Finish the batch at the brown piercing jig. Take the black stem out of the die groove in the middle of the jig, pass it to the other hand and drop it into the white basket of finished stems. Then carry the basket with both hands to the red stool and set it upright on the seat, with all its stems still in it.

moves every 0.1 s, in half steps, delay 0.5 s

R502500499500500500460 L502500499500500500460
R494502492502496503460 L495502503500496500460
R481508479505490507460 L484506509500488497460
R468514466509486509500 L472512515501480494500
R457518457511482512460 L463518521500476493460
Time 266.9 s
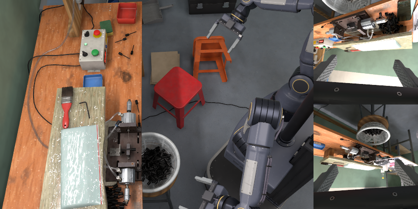C560 R553795497444564447573508432110e649732490 L511791328428554543449500414110e570727372

R449522448513476515460 L457520526499470491460
R442524443517474517460 L452524529499466491463
R442524438517474517464 L447528533499464491500
R439526435517472520500 L443532538500462490500
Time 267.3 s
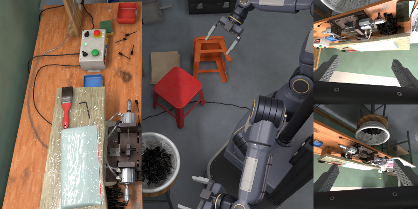C560 R550797494445563446576512436099e647732491 L508793330426555539454501411096e572726373

R439526438517472520500 L444536545500462490500
R439526438516472518500 L443540551499464491500
R442526438516474518500 L442546556499468491500
R440528437518472519500 L442552563499472491500
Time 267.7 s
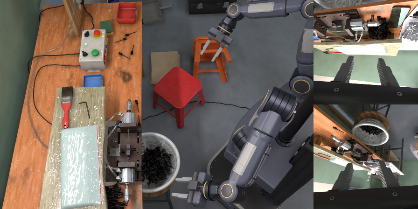C560 R538802483447563443584528453041e639734493 L498798336423560521476503403039e581726379

R445524443517474517500 L451548562498478494500
R455518454513480515500 L463542555500486497500
R462514461509482513500 L471538550499492498500
R463516458511482512500 L474538550499496498500
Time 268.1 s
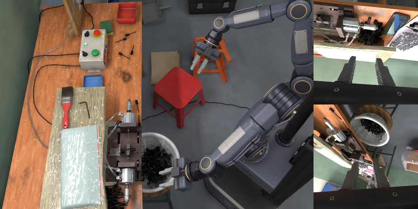C560 R524808469451563440587544477027e625738495 L484807346425566500504503400038e584726383

R460520457511482512500 L475540555
R459518456512480514500 L474542557500502500500
R460516457512482514500 L477542558498506501500e443520413
R460518457512482514500 L481540560500510503500e436542351
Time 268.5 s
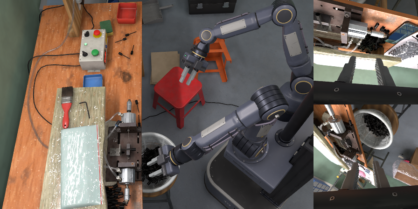C560 R513813458454565439584555496027e612743494 L475816358429569489517502402038e575725381

R459518456512480514500 L485542562500512503500e424564345
R458518458512480514500 L487544561500514503500e415576384
R457518457512480514500 L487548565498518504500e411580419
R463516462508484511500 L492542557498516504500
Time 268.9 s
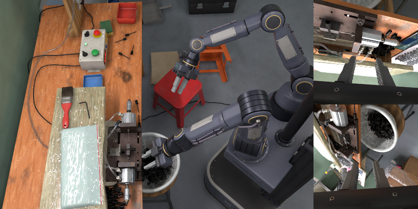C560 R503818448458566438576563515027e601748492 L468827371429569487519501402038e563727379

R474512470507488510500 L494530543500512503500
R487504485505492507500 L499514526500508503500
R498500494
hold
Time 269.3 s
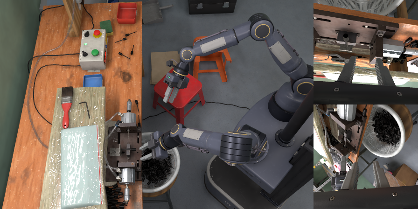C560 R493822438461568438566568532027e590754486 L464837384427568494509501400038e547739350

L502498499
hold
hold
L503496500
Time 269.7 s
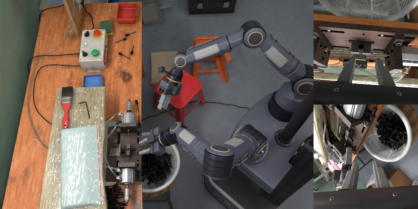C560 R487825433462569438559569541027e583760482 L463843392426567499501500400038e534751342

R504496502 L504494499
hold
hold
hold
L490516507500500500491
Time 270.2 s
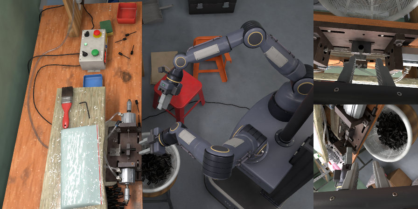C560 R487825432462569438559569541027e583760482 L463843392426567499501500400038e534751342

L476536515
R502500499 L469544515500502500500
L466540512
L473530507
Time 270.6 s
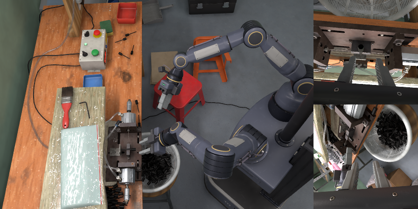C560 R487824433462569438559569541027e583760482 L463843392426567499501500400038e534750342

L482520503
L491508501
hold
L503498500
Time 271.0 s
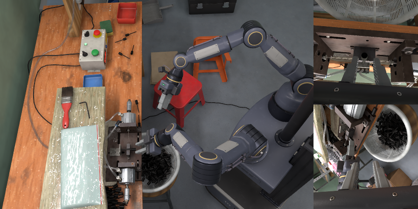C560 R487825432462569438559569541027e583760482 L457851395426567499501500400029e526759340

L504498499500500500472
hold
hold
hold
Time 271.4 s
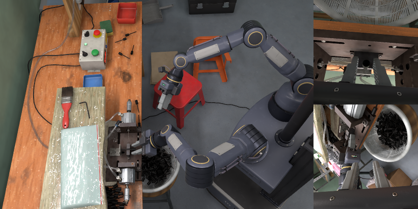C560 R488825432462569438559569541027e583760482 L453855395426567499501500400029e520766340

hold
hold
hold
hold
hold
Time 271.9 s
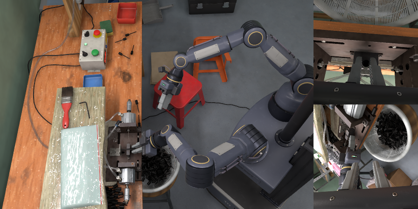C560 R487824432462569438559569541027e583760482 L453855395426567499501500400013e520766340

hold
hold
L502496503
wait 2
R502500496 L504482502
R499504491 L508468501
R498506487 L514460500500508500500
R496508483 L519462499500514500500e543460492
R493512480501498502500 L524476500501524502500e543472484
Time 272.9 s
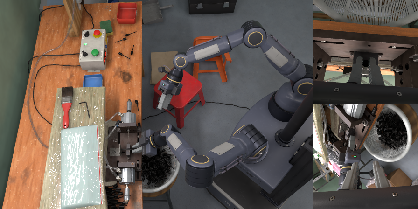C560 R487825432462569438559569541027e583760482 L453855395426567499501500400012e520766340

R491514477 L528496498501532502500e539484479
R490516473 L529504496500536500500e539490475
R490518468500498500500 L530506498500536500500
R487520465501498502500 L533506498500536500500
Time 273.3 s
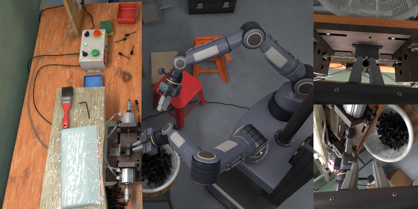C560 R487826430462569438559569541027e583760481 L455848396426567502497500400012e525760341

R485522464501498502500 L533504498500536500500
R485522462501498502500 L533504498502536499500
R486522463 L532506497502536499500
R488520466501498502500 L532504497500536500500
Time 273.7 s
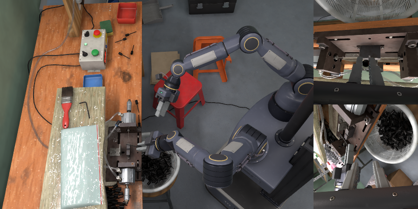C560 R484829425463569438558569542027e579763478 L461848395428567520473500404012e534755336

R489518471 L532504497500534500500
R490516475 L530504498500530500500
R491514477 L528502498501528502500
R494510482501500502500 L520502498501522502500
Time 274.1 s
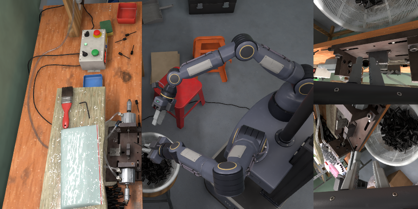C560 R480835416463569438557569544027e575768472 L468849395437567539448500415012e542756330

R497506485 L516502498500516500500
R499504491
L504498499
L503498500500500500500
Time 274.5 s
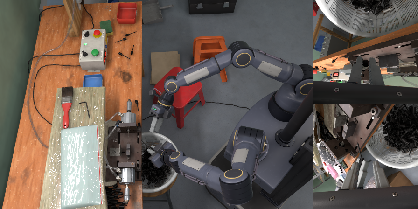C560 R477839410464569438557569544027e571773467 L474850394448567553428500430012e547758325

L503498500
R502500499500498500495
R494512487
R486526473
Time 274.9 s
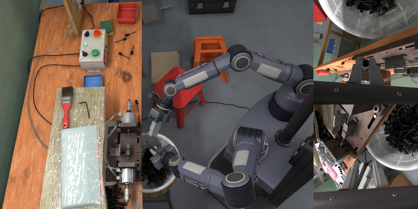C560 R476841407463570438556569545027e570776464 L477851394453567558422500437012e549760322

R483534466
R482536464
R485530472
R489520481
R495508489
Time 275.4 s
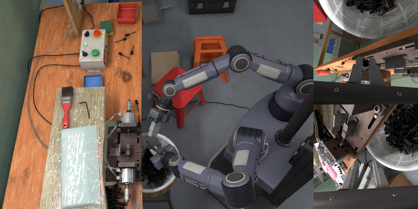C560 R475842406464570438556569545027e569778463 L477851394454567558422500437012e549760322

hold
hold
R504498502500502500478
hold
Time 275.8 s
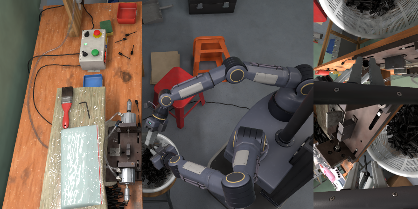C560 R472849400464570438556569545022e565788456 L477851394454567558422500437012e549760322

R503498500
hold
hold
hold
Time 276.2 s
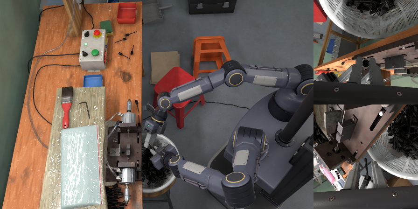C560 R470851398464570438556569545022e565790454 L477851394454567558422500437012e549760322

R502496499498500501500
hold
L503498500
hold
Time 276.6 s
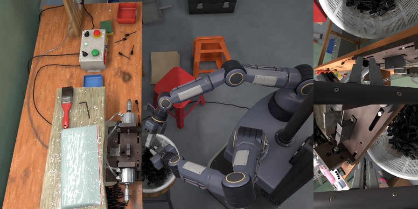C560 R470851398464570438556569545003e565789454 L477851394454567558422500437012e549760322

hold
L503498500500502500518
hold
R503498500
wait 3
L507490493500500500516
L516476481
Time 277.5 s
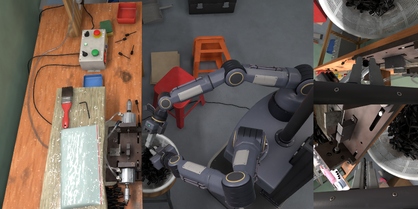C560 R470851398463569438556570545003e565789455 L476851394454567558422500438012e549759323

R504502502501500502500 L520474473496502505500
R506508505505500504500 L521484471491510509500e534482503
R507514507507498507500 L515496472488514511500e516476518
R506524513508498511500 L505508477486518515500e501488512
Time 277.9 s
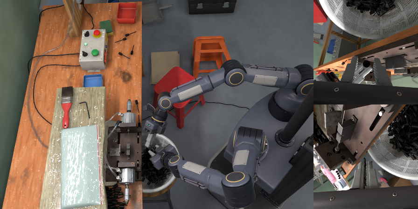C560 R470851398463569438556570545003e565789455 L477851394454567558422500438030e549759323

R509534520512498514500 L502518479484522519500e496510491
R513544522516496518500 L499524478482522520500
R516552526518496522500 L499524478479522519500
R515556531522498524500 L501524480479522519500
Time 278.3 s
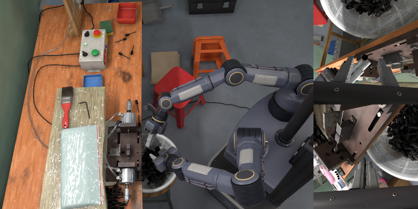C560 R471852398463570439555570546003e565789455 L480847388454568557420496440046e557755323

R515556531522498524500 L501524480479522519500
R514558527517496520500 L499524478479524519500
R511554519513496515500 L499524478479524519500
R507544510 L501524480481522518500
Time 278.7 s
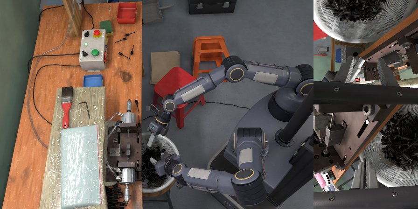C560 R472860402457571444547571553003e566786458 L481851383454569556413478455046e557756323

R505532504502500503540 L501524480481522518500
R504518502501500502540 L499524478479522519500
R503502500500500500540 L499522478479522519500
R503498500500500500540 L501522480481522518500
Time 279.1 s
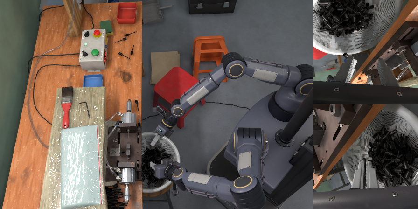C560 R475871408447570453535569564003e566787463 L480856379453570554412462472046e556761319

R502498499500500500535 L501524480481522518500
L499524478479524519500
L499524478479522519500
L499522481481522518500
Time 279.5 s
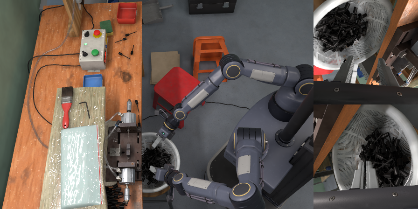C560 R476881410443569456530568567003e564792465 L479862374452571551417445498046e556766315

R505498507501502502500 L499522481481522518500
R516496526505504504500 L499524478482522520500
R528494546509508506500 L501524480482522520500
R539494565511510509500 L501522480479522519500
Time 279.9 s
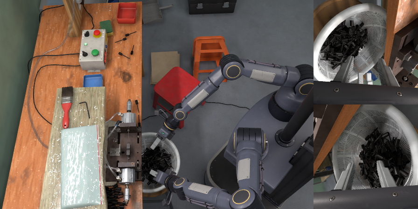C560 R476881410444570455530568567043e564792464 L479868370450571549427435521046e557772312

R544500576515512511500 L501522480479524519500
R539514568517512510500 L499522481479524519500
R527530545513510508500 L498522480481522518500
R513538522509508506500 L499524478481522518500
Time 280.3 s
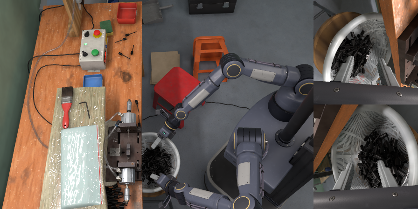C560 R477881411443570457531567568046e565790466 L478873366448571548441430540046e559779308

R503536505506506505500 L499522481481520518500
R500520497504502502500 L498518484484518516500e504522495
L500514486486514512500e499514498
L500512490488512511500e499512498
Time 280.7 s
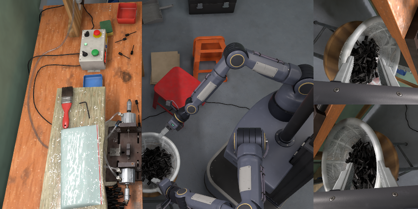C560 R486881427434569470532562572046e568782472 L478879361446570547463430561046e562787305

L503508493491510509500e503510498
L502502496
hold
hold
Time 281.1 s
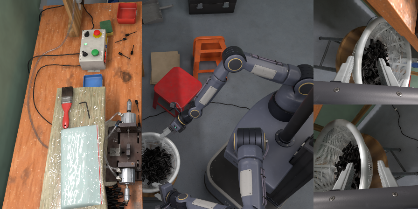C560 R487889430431568476533559574046e567786470 L477884357444569546483436575046e564794303

R489508495500500500492 L487510506500500500491
R477518489 L475524513
R471526486 L469532519
R472524488 L471530518
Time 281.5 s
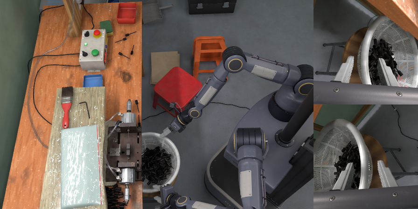C560 R487889430431568476533559574046e567786470 L477886355443568546492440580046e565796302

R477520489 L477526516
R485514493 L485518513
R493506497 L493508507
R500500500 L500500503
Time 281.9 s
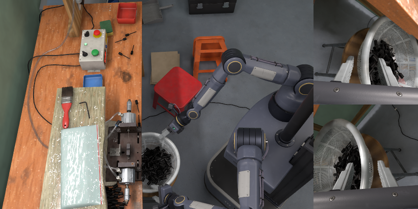C560 R484891428431568477533559574044e566789468 L474889356443568546492440580046e561798303

hold
R501498502498500501462 L503498500500500500463
hold
hold
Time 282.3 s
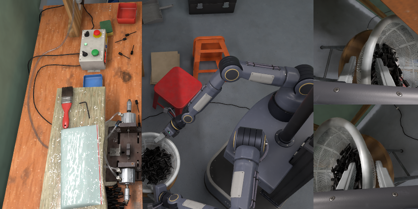C560 R479896426431568476533559574038e564795464 L468895360443569546492440580037e553804304

hold
hold
hold
hold
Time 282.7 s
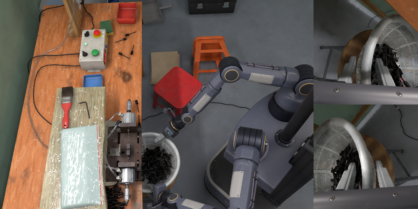C560 R478896426431568476533559574038e564796464 L468896360443569546492440580037e553804304

hold
hold
hold
R506492508 L501494502
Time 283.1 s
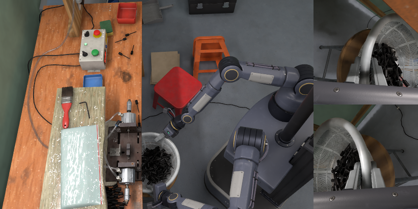C560 R478896426431568476533559574017e564796464 L468896361444568546492440580018e553804304

R507484517 L503486510
R510476527498502504500 L504480519499496498500
R514476534 L505478528
R516480547498502504500 L509482540502496499500
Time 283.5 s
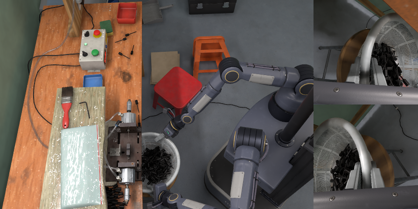C560 R478896426431569477533558574016e564796462 L468895361444568547494440580018e553805304

R520486559 L511488554500498497500
R525490570500504503500 L514494564499498498500
R530492580500506503500 L515496573499500498500
R530494584 L517498579500500497500
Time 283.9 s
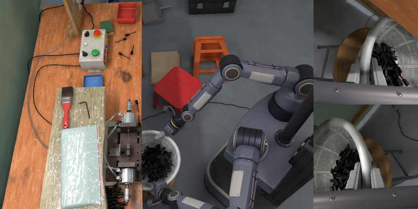C560 R479894429432569477534558574016e564793465 L469893364444568547494440580018e552801304

R531494588498504504500 L517498583500500497500
R532494590498506504500 L519498585
R532496590498506504500 L519498585500500497500
R533498587498506504500 L517500583500500497500
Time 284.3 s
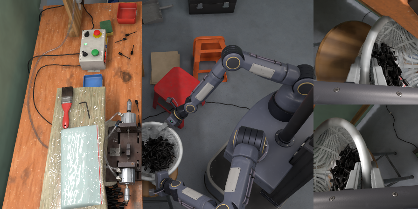C560 R483892441431569479536558573016e567790477 L472891376445568548496440580018e544797308

R534500589498506504500 L517504586499500498500
R534504589500506503500 L517508586499500498500e432518560
R534508589500508503500 L517512586500502497500
R535512588498508504500 L515516587500504497500
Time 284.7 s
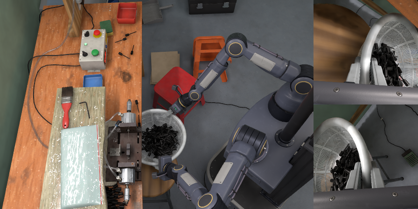C560 R490891460431569481538558572016e574789494 L476891396446568550499440580018e530795316

R534514586499508506500 L513518584499504498500
R537520587499510506500 L513524587499504498500
R535524583500510503500 L510528583499504498500
R536528582500510503500 L510532583499504498500
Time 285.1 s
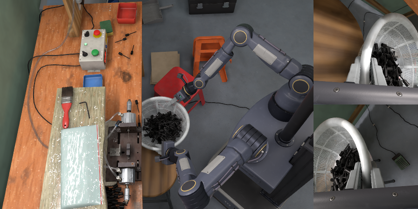C560 R497892479430569484541558570016e583791509 L480892415448568552502440580018e515797328

R535530581498510504500 L509534582499504498500e468546576
R536534578499512506500 L508536580500506497500e476546573
R536536575501512504500 L508540580500506497500e480544575
R535534573500512503500 L508540577499504498500e484542575
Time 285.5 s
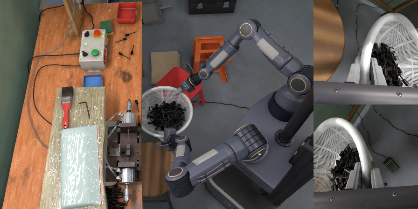C560 R503896495429569488545558568016e594796521 L483895432451568555507440580018e503805343

R534536576500512503500 L508540580498504497500e489540581
R533536575499512506500 L505538580499506498500
R535534573501512504500 L507538579499506498500
R535534573501512504500 L507540579499504498500
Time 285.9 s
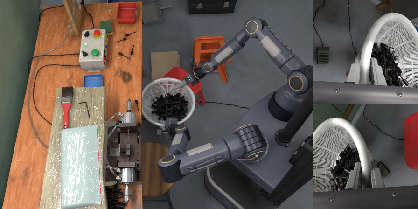C560 R511904515428569494551558564016e605805530 L486903454457568560514440579017e496815360

R533536575501512504500 L506540581499504498500
R534536572500512503500 L507538579498506497500
R533534570500512503500 L507538579498506497500
R532534573501512504500 L505540580499506498500
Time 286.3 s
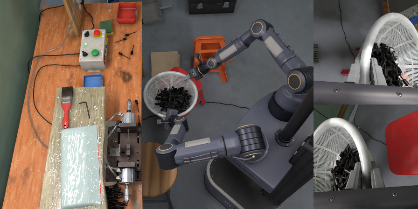C560 R518913531428569500556558559016e615816535 L488912472462568563520440577017e494824376

R531534571501512504500 L505538580499504498500
R531534568501512504500 L506536577499504498500
R531532564501510504500 L506534574499504498500
R528528561501510504500 L504532568499504498500
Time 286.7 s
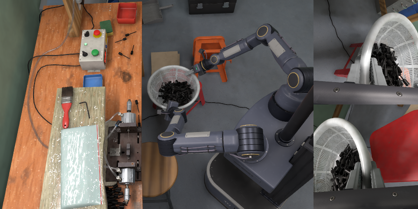C560 R524921545428569505560558555016e624827537 L490920488466568565526440576017e495831394

R524524551501510504500 L503528559499502498500
R520520542501508504500 L502524548499502498500
R518516536501506504500 L502520540499500498500
R514510530501506504500 L499514530499498498500
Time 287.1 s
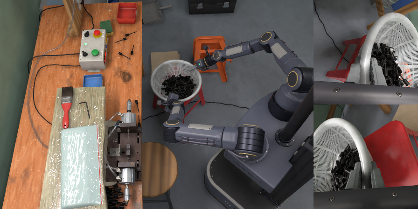C560 R532930562429570511565558550016e630839534 L492929509472568568533440573017e501837411

R509506520 L498510521499498498500
R507500510 L495504511
hold
R502494499
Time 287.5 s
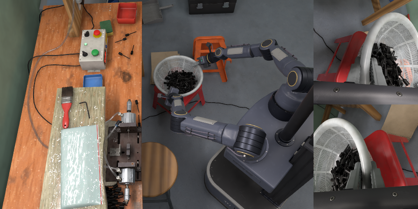C560 R536936572430569516567558546016e631849530 L494935522476568569537440571017e510843425

L494500495
hold
R502504499e506518498 L494508495e501508504
R502520499e506534498 L494524495e501522504
